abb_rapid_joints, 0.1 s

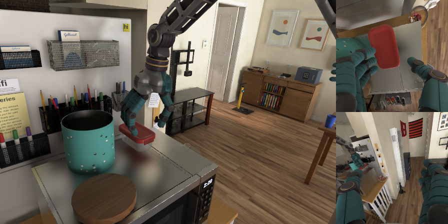R joints 20 19 -5 126 77 73 -50, 608 -94 660, 38 92 -7, 90 -38 -19, 202, tips 0 -119 232, 37 116 235, 0 116 235, -37 116 235. L joints 57 14 -3 100 -16 42 72, 337 817 431, 3 12 -99, 54 -84 -9, 107, tips 0 69 232, 37 -66 234, 0 -66 234, -37 -66 235. Torso joints 369. Camera -453 718 825, 92 2 -39, 5 -100 7
T_ROB_R: MoveAbsJ [19.9,19.3,-4.9,125.9,77.3,73.4,-50.3], vmax, fine, tool0;
T_ROB_R: g_MoveTo 201.7;
T_ROB_R: Set_thumb [0.0,-119.0,232.1];
T_ROB_R: Set_index [36.8,116.3,234.7];
T_ROB_R: Set_middle [0.0,116.3,234.7];
T_ROB_R: Set_ring [-36.8,116.3,234.7];
T_ROB_L: MoveAbsJ [56.8,14.2,-3.3,100.5,-16.2,41.7,72.3], vmax, fine, tool0;
T_ROB_L: g_MoveTo 107.2;
T_ROB_L: Set_thumb [0.0,69.1,231.6];
T_ROB_L: Set_index [36.8,-66.4,234.4];
T_ROB_L: Set_middle [0.0,-66.4,234.4];
T_ROB_L: Set_ring [-36.8,-66.1,234.8];
Set_torso [369.1];

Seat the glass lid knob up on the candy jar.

T_ROB_R: MoveAbsJ [19.8,19.2,-4.9,126.1,77.4,73.2,-50.3], vmax, fine, tool0;
T_ROB_L: MoveAbsJ [52.6,7.1,-3.7,112.9,-25.7,35.9,70.1], vmax, fine, tool0;
T_ROB_L: g_MoveTo 85.9;
T_ROB_L: Set_thumb [0.0,57.1,231.6];
T_ROB_L: Set_index [36.9,-54.4,234.4];
T_ROB_L: Set_middle [0.0,-54.4,234.4];
T_ROB_L: Set_ring [-36.9,-54.1,234.8];
